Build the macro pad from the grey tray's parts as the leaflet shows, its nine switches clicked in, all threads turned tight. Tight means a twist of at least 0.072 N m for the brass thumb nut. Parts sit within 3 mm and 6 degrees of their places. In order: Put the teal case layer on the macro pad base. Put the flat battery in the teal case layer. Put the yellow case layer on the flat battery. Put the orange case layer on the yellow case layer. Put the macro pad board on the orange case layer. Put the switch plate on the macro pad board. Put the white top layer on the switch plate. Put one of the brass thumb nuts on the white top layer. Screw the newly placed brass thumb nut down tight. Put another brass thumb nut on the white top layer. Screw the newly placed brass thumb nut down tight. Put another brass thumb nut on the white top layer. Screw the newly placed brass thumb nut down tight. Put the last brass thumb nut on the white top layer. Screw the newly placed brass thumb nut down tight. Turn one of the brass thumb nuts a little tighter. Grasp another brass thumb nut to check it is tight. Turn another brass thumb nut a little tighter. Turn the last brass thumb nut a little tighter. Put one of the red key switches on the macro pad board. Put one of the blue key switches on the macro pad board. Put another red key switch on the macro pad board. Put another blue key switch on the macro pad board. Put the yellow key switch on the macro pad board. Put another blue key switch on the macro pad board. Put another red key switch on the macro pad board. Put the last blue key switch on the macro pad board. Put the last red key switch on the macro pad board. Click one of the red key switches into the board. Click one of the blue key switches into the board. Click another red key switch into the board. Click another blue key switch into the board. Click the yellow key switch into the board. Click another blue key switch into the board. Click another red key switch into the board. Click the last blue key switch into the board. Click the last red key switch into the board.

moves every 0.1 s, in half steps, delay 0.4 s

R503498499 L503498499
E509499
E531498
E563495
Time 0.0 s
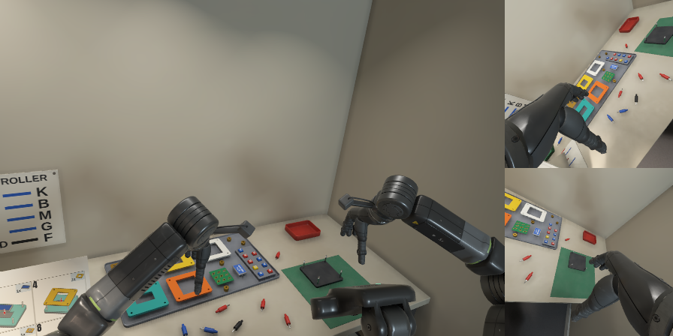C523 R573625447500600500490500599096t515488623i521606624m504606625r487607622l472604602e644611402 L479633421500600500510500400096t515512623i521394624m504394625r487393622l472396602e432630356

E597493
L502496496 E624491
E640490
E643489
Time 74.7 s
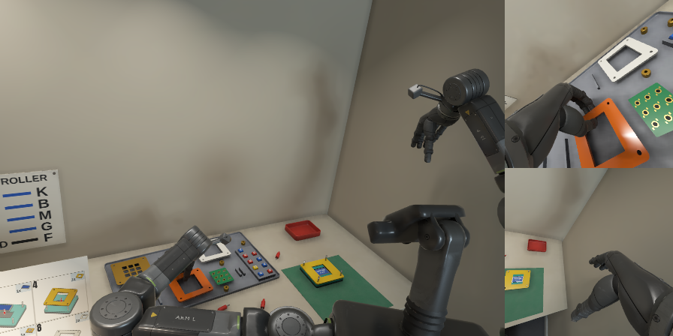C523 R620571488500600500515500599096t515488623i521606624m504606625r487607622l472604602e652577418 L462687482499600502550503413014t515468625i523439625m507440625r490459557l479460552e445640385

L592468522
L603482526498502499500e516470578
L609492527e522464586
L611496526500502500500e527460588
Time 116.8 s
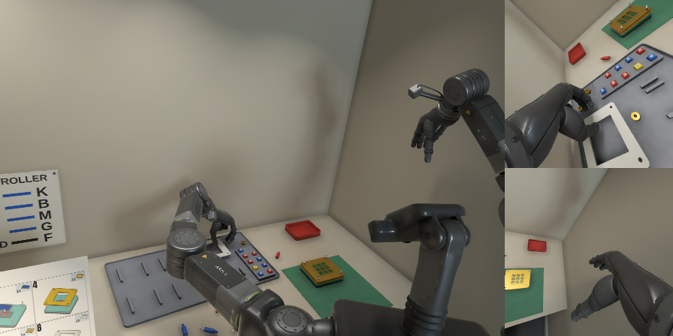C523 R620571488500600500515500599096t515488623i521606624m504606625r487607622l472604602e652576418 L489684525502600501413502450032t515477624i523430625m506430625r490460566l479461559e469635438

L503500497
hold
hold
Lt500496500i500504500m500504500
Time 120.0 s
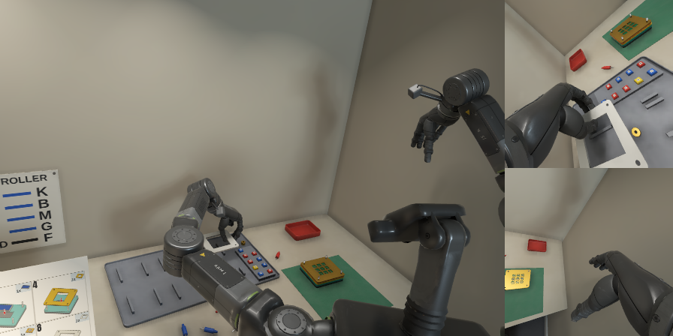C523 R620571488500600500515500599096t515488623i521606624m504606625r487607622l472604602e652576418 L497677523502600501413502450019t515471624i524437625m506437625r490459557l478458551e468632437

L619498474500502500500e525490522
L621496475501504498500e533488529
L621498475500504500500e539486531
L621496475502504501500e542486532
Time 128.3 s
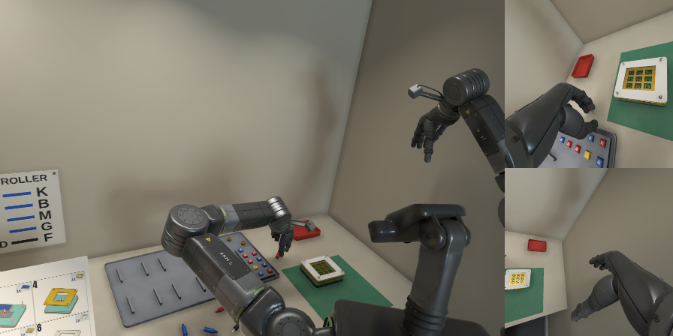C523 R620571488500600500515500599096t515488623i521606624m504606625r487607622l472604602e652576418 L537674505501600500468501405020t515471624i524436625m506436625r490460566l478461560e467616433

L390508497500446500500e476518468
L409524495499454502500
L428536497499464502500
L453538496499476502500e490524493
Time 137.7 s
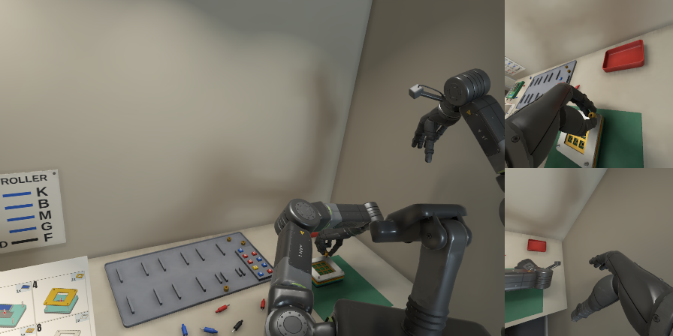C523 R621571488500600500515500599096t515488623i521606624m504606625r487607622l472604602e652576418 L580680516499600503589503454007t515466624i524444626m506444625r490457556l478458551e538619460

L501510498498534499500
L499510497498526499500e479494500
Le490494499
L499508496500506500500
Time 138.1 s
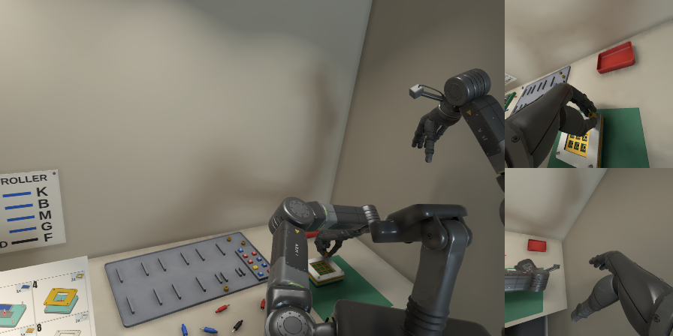C523 R621571488500600500515500599096t515488623i521606624m504606625r487607622l472604602e652576418 L580680516499600505580503440007t515466624i524444626m506444625r490457556l478458551e533618460

hold
hold
hold
L499506497497496501500t501489497i498509496
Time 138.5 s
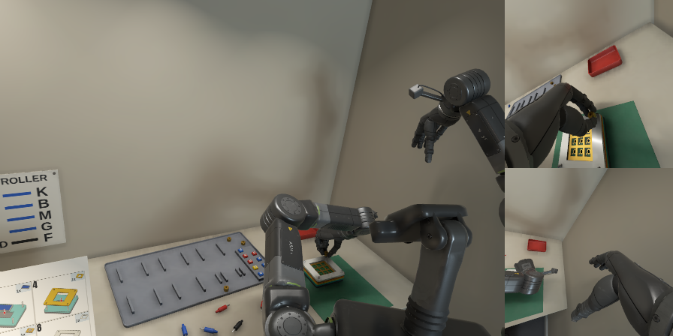C523 R621571488500600500515500599096t515488623i521606624m504606625r487607622l472604602e652577418 L580681516501600505568503427007t515466624i524444626m506444625r490457556l478458551e528616460

L501504498497488501500
L501498496500478500500
L499492496500468500500
L499488496500464500500
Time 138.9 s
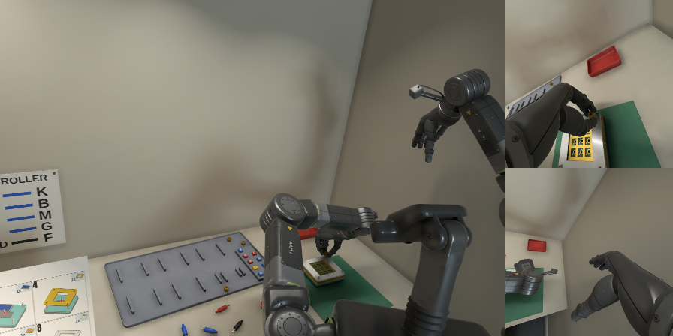C523 R621571488500600500515500599096t515488623i521606624m504606625r487607622l472604602e652577418 L580681516501600505568503426007t515466624i524444626m506444625r490457556l478458551e527616460

L501484498500464500500
L501484498500472500500
L501488498500480500500
hold
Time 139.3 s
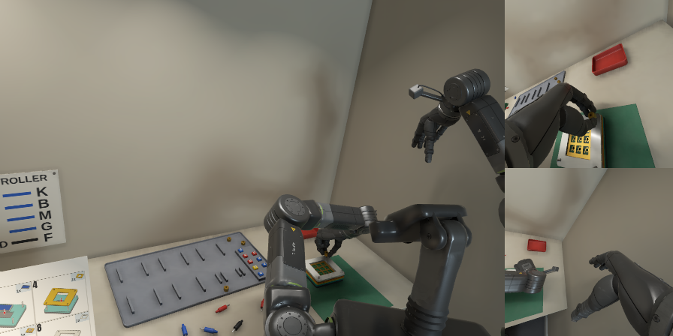C523 R621571488500600500515500599096t515488623i521606624m504606625r487607622l472604602e652577418 L580680516500600505577503436007t515466624i524445626m506445625r490457556l478458551e531617460

hold
L499498497
hold
hold
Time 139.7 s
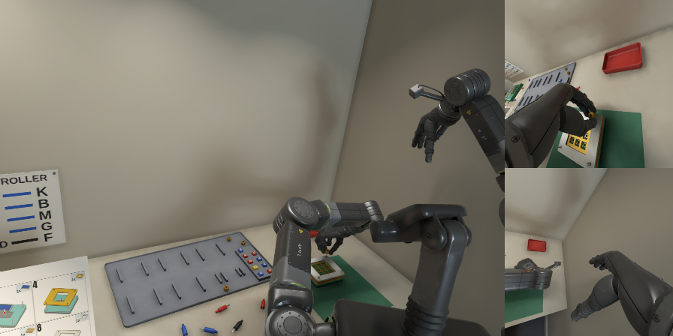C523 R621571488500600500515500599096t515488623i521606624m504606625r487607622l472604602e652576418 L580678516499600504588503453007t515466624i524445626m506445625r490457556l478458551e537618460

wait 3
L499502497497500501500
L501504498495500503500
L501510498492500504500
L501510498492500504500
L501510498495502503500
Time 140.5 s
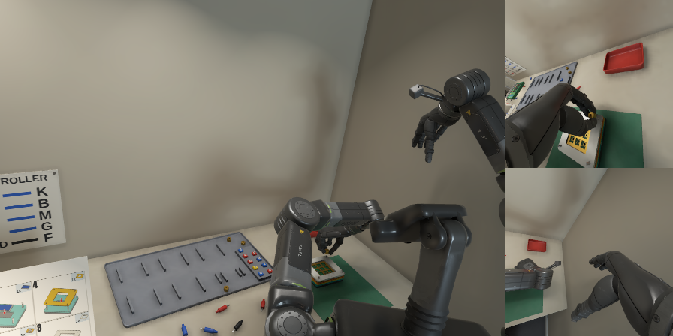C523 R621571488500600500515500599096t515488623i521606624m504606625r487607622l472604602e652576418 L580678516499600504589503454007t515466624i524445626m506445625r490457556l478458551e537618460

L501508498497508501500
L499506497500520500500
L499504497500530500500
L498502499500536500500e468488501
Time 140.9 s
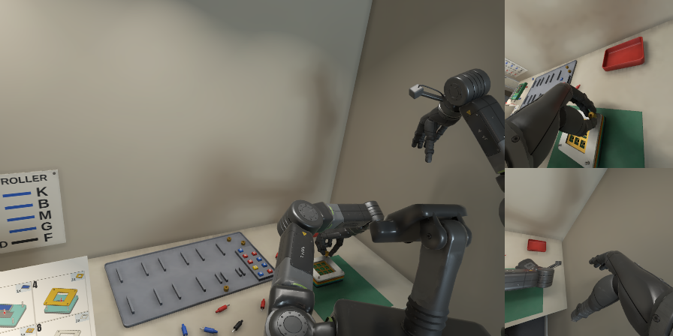C523 R621571488500600500515500599096t515488623i521606624m504606625r487607622l472604602e652576418 L580680516496600499588503453007t515466624i524445626m506445625r490457556l478458551e539620460

L499502497500536500500
L499500497500530500500
L499502497500522500500
L499502497500512500500
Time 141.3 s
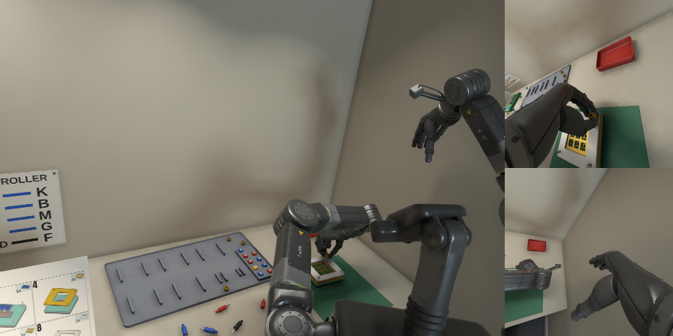C523 R621571488500600500515500599096t515488623i521606624m504606625r487607622l472604602e652576418 L580682516496600499581503441007t515467624i524444626m506445625r490457556l478458551e537620460

hold
L499500497
hold
hold
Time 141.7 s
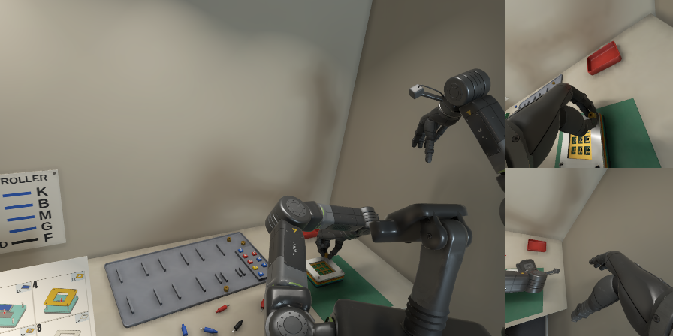C523 R621571488500600500515500599096t515488623i521606624m504606625r487607622l472604602e652576418 L580682516496600500568503427007t515467625i524445626m506445625r490457556l478458551e531618460

Lt500494499i499504499m500502500
Lt500499500i500500501m500501500
Lt500501500i500499500m500499500
Lt500501499i500499499m500498499
Lt500502500i500498499m500497500
Lt500503500i500497500m500497500
Lt500504500i500492500m500493500r500502503l501502502
Li500494500m500494500r500501503l500501503
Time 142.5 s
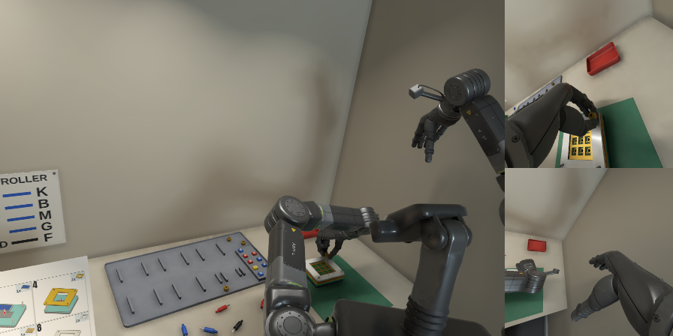C523 R621571488500600500515500599096t515488623i521606624m504606625r487607622l472604602e652576418 L580682516496600500567503426010t515468625i524443626m506444625r490457556l478458551e531618460

Lt500503500r500502506l501502506
Lt500501500
L498498506501498498500t500499500i500501500l500500502
L494498519500494494500t500499500r500500502l500500502
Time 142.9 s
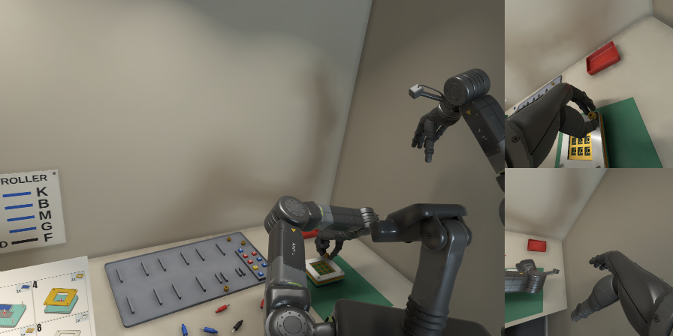C523 R621571488500600500515500599096t515488623i521606624m504606625r487607622l472604602e652576418 L580682516496600500568503426018t515471625i524438626m506439625r490458557l478459552e531618460

L494496519500490492500r500500502
L494496505500488494500r500500502
L492496491501488498500t501496499r500500502l500500501
L488498484502490501500t500496499
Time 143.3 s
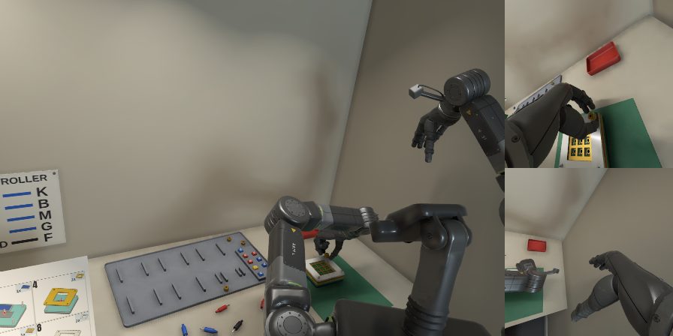C523 R621571488500600500515500599096t515488623i521606624m504606625r487607622l472604602e652576418 L580682517497600500568502427022t515473625i524436626m506436625r490459562l478460557e531618460

L486496485502490501500t500495499r500501501
L483496488500488500500t499495499r500501501l501500501
L492496485500488500500t500494499e503494499
L509498471500488500500
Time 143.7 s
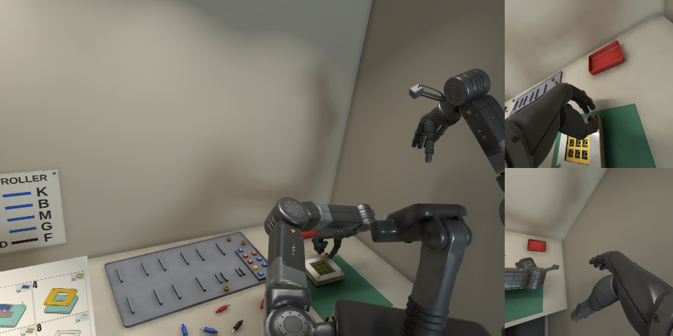C523 R621571488500600500515500599096t515488623i521606624m504606625r487607622l472604602e652576418 L579682518500600500574500432023t516475625i524437626m506436625r490459565l478461559e531619460

L520498470500490500500t500496499
L517498486500490500500t500499500
L513498506500488500500t500501501
L519498512500488500500
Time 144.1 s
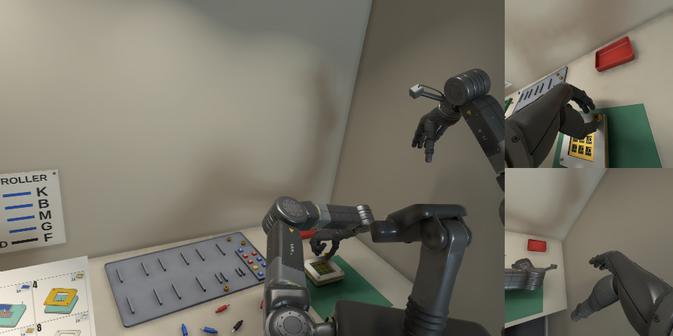C523 R621571488500600500515500599096t515488623i521606624m504606625r487607622l472604602e652576418 L577682515500600500579500438020t515471624i524437626m506436625r490460566l479461560e529618460

L521498515500490500500
L515498519500490500500
L508498521500490500500i499503499
L509498518500488500500
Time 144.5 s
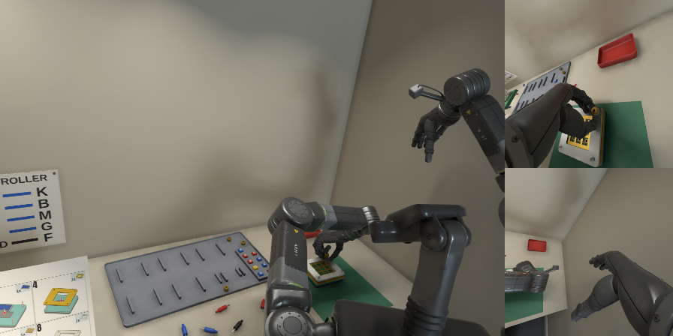C523 R620571488500600500515500599096t515488623i521606624m504606625r487607622l472604602e652576418 L580682513500600500583500445019t515470624i524435626m506436625r490460566l479461560e533618460

L498498512
L477498507501496498500i500499500m500503500
L464498501
L475496492m500501500
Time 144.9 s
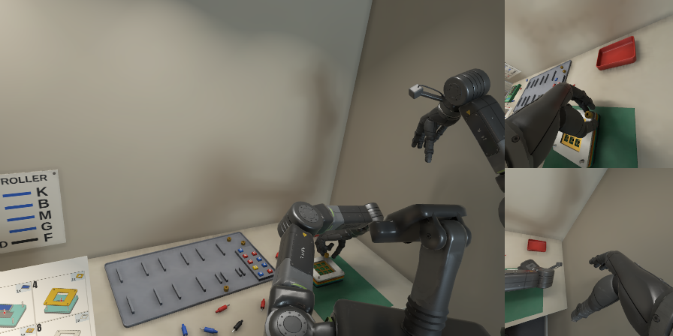C523 R621571488500600500515500599096t515488623i521606624m504606625r487607622l472604602e652577418 L582682517499600500587500451020t515470625i523437625m506434625r490460566l479461560e540621460

L488496484
L491498481t497497499
L489498482m500499500e490488499
L483498486t496496498e487492500
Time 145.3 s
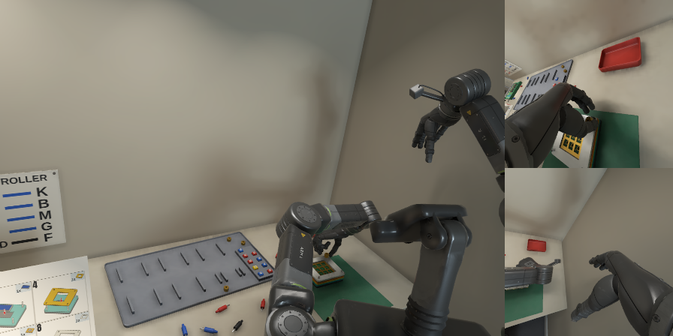C523 R621571488500600500515500599096t515488623i521606624m504606625r487607622l472604602e652577418 L579682519501600500589500453021t517472625i523436625m506437625r490460566l479461560e539622460

L493498483t496495498e494496500
L511500472t497494498
L522498475t499495499
L517498493t501500501
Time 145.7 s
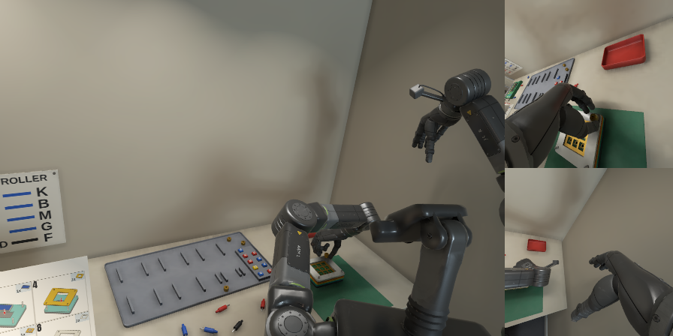C523 R621571488500600500515500599096t515488623i521606624m504606625r487607622l472604602e652576418 L578682516500600500589500453023t516474625i523436625m506436625r490460566l479461560e536620460

L510498507t502502501
L515498513
L516498515i501502500
L511498520
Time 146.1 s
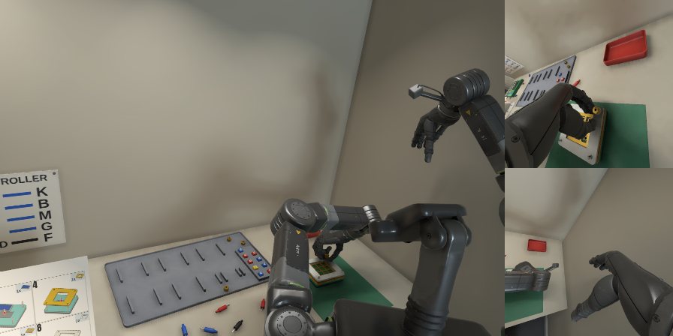C523 R620571488500600500515500599096t515488623i521606624m504606625r487607622l472604602e652576418 L580682512500600500589500454017t513468623i523435625m506436625r490460566l479461560e535619460

L506498521i500505499
L509498518i500502499
L501498511m500502499
L475498507i500499500m500503499
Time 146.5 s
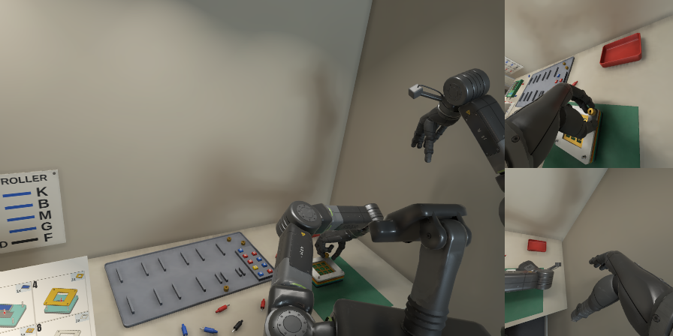C523 R620571488500600500515500599096t515488623i521606624m504606625r487607622l472604602e652576418 L582682515500600500589500454021t515470624i524434626m506435625r490460566l479461560e539621460

L464496501m500504499
L475496492m500501500
L490496484
L491498481
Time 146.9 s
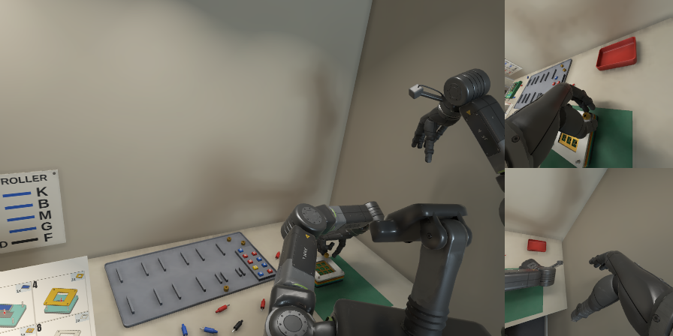C523 R621571488500600500515500599096t515488623i521606624m504606625r487607622l472604602e652576418 L583682518500600500589500453019t515470624i524437625m506435625r490460566l479461560e542622460

L489498482t497497499m500499500e487490500
L483498486t496496499
L493498483t496495499
L510496474t497494499
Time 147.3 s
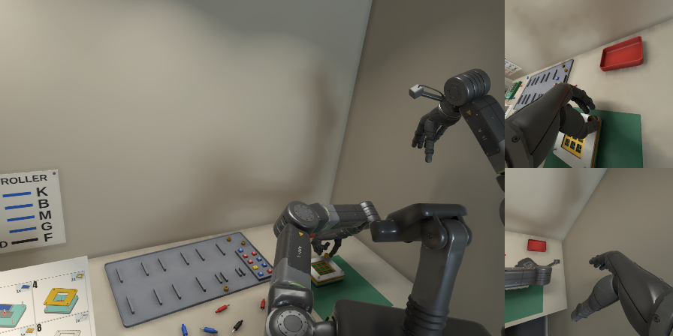C523 R621571488500600500515500599096t515488623i521606624m504606625r487607622l472604602e652576418 L579682517501600500588500453021t518473625i524437625m506437625r490460566l479461560e537621460

L521496471t499495499
L517498480t501500500
Lt502502500
hold
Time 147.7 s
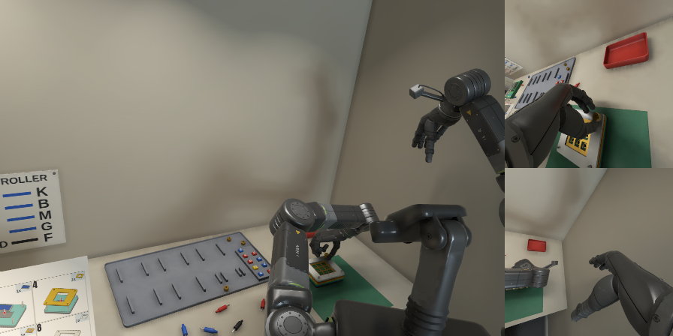C523 R621571488500600500515500599096t515488623i521606624m504606625r487607622l472604602e652577418 L577682514500600500589500454019t514471624i524437625m506436625r490460566l479461560e534619460

Li499502500
L501498498i499503500
L501498504
L503498511
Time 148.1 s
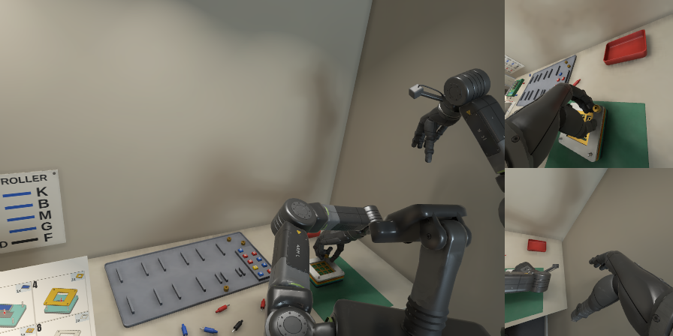C523 R621571488500600500515500599096t515488623i521606624m504606625r487607622l472604602e652577418 L580682511500600500589500454019t514470624i524434625m506436625r490460566l479461560e535619460

L510498514i500503499
L516498515i500503499
L515498519i500504499
L508498521i500505499
L507496519i499505499
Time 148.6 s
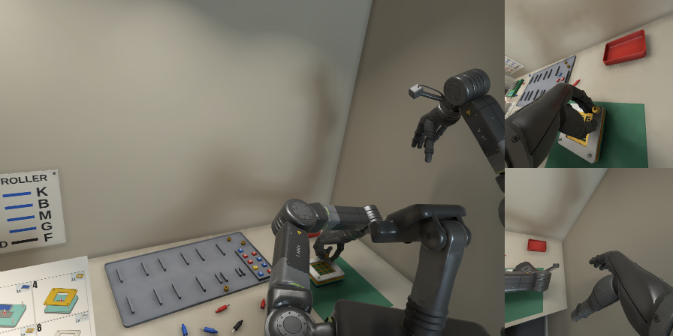C523 R620571488500600500515500599096t515488623i521606624m504606625r487607622l472604602e652577418 L580682512500600500589500454020t515470624i523435626m506436625r490460566l479461560e536620460

L508496515i499500500
L489498509i500498501m501503500
L467498506i501497500
L467496498
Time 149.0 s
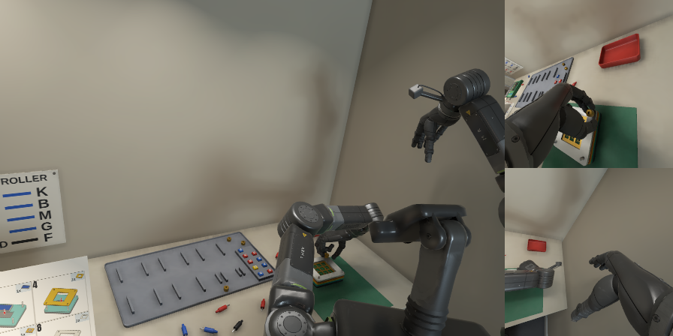C523 R621571488500600500515500599096t515488623i521606624m504606625r487607622l472604602e652577418 L582682516500600500589500454019t515470624i524437625m506434625r490460566l479461560e540621460

L485496489
L493498481t499498500m500499500
L491498481t497497500e490490499
L484498483t496496500
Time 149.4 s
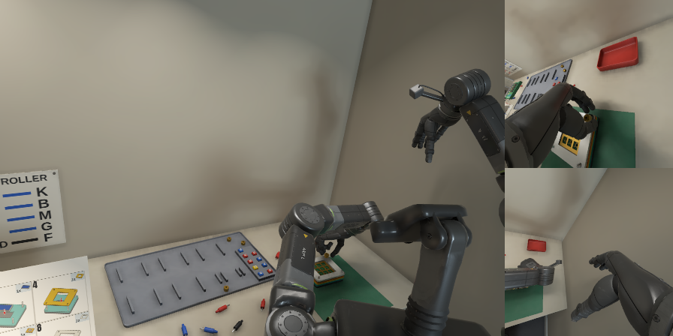C523 R621571488500600500515500599096t515488623i521606624m504606625r487607622l472604602e652577418 L580682519500600500589500453019t515470624i523437626m507436626r490460566l479461560e540622460

L486498485
L501500477t497494499
L519498472t499494499
L520498483t500498500
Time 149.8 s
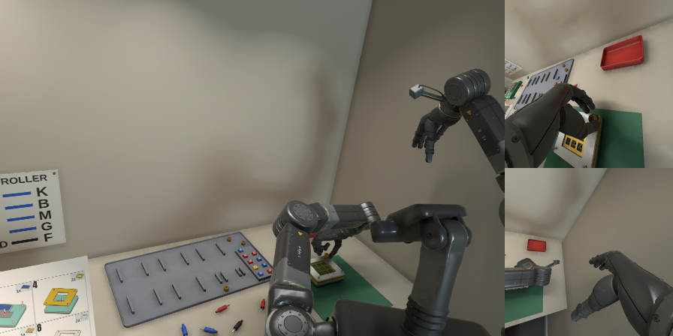C523 R621571488500600500515500599096t515488623i521606624m504606625r487607622l472604602e652576418 L579682516500600500588500453022t517473625i524436625m507436626r490460566l479461560e536620460

L512496502t501501500
L511498512
L517498514t501502500
L514498517i499503500
